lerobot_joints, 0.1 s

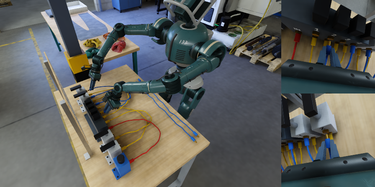R joints 89 47 -112 76 -93 36 -143, 633 -285 88, 50 19 -84, 0 -98 -22, 14. L joints 86 6 -109 63 -111 47 -106, 635 -24 87, 50 -18 -84, -1 -98 21, 14. Torso joints 473. Base. Camera 796 648 870, -38 -60 -70, -83 55 -2
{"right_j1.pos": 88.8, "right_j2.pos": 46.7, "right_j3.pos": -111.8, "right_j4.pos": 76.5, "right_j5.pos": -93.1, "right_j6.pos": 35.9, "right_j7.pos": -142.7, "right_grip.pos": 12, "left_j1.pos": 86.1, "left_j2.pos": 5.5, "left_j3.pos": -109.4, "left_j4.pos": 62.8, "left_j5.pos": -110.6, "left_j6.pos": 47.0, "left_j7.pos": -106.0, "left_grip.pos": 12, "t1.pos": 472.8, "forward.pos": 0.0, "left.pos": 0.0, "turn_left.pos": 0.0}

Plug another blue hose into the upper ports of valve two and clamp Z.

{"right_j1.pos": 87.7, "right_j2.pos": 44.5, "right_j3.pos": -110.6, "right_j4.pos": 72.2, "right_j5.pos": -90.3, "right_j6.pos": 36.4, "right_j7.pos": -146.1, "right_grip.pos": 0, "left_j1.pos": 85.0, "left_j2.pos": 3.8, "left_j3.pos": -108.7, "left_j4.pos": 57.8, "left_j5.pos": -108.8, "left_j6.pos": 46.2, "left_j7.pos": -109.8, "left_grip.pos": 0, "t1.pos": 472.8, "forward.pos": -0.2, "left.pos": 0.0, "turn_left.pos": 0.0}
